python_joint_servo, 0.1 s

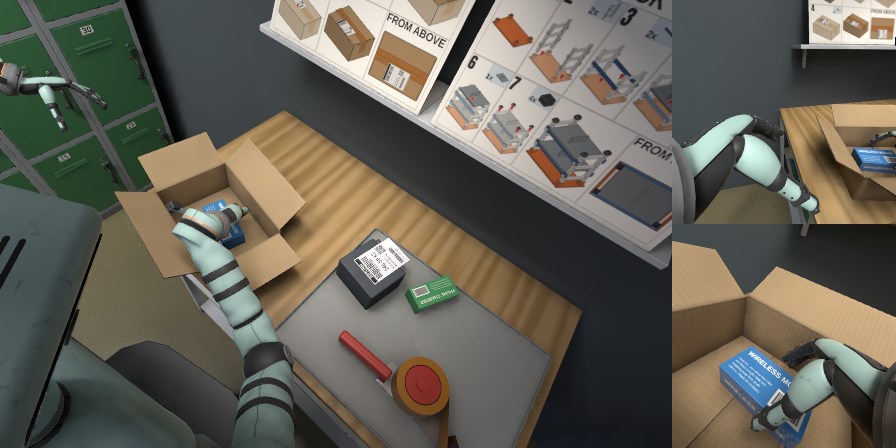R joints 52 -13 -42 86 25 -108 117, 482 181 58, 11 43 -90, 97 -25 0, 78, tips 13 -6 104, 17 85 105, 3 84 105. L joints 12 81 20 71 151 -96 27, 456 525 228, -1 -71 -71, -100 2 0, 81, tips 13 10 103, 18 -89 104, 3 -90 105. Torso joints 211. Base. Camera 144 -237 793, 54 20 -82, 49 -86 11
right.servo_j([0.904, -0.222, -0.725, 1.504, 0.438, -1.883, 2.039])
right.gripper.move(0.078)
right.move_thumb(0.013, -0.006, 0.104)
right.move_index(0.017, 0.085, 0.105)
right.move_middle(0.003, 0.084, 0.105)
left.servo_j([0.211, 1.416, 0.357, 1.233, 2.635, -1.672, 0.477])
left.gripper.move(0.081)
left.move_thumb(0.013, 0.010, 0.103)
left.move_index(0.018, -0.089, 0.104)
left.move_middle(0.003, -0.090, 0.105)
torso.move(0.211)
base.move(0.000, 0.000, 0.000)

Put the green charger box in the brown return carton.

right.servo_j([0.994, -0.204, -0.706, 1.556, 0.576, -2.029, 2.124])
left.servo_j([0.212, 1.415, 0.356, 1.232, 2.635, -1.672, 0.476])
left.move_middle(0.003, -0.089, 0.105)
